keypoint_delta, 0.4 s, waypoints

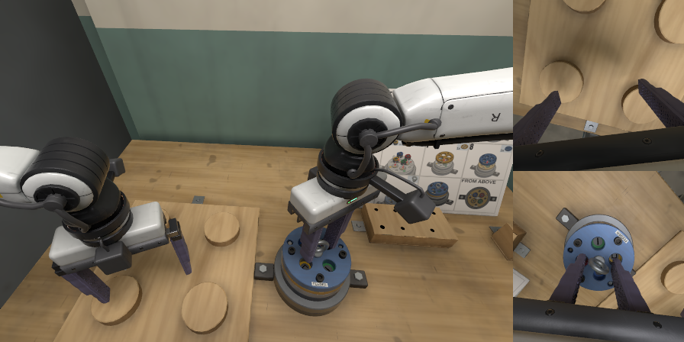R 110 387 218, 0 100 0, -87 0 -49, 43. L -194 432 180, 0 100 0, 94 0 35, 128. Base. Camera 502, 0 68 73, 100 0 0

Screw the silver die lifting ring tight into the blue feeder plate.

R500500500454500490545500510 L500500500500500500500500500 B500500500
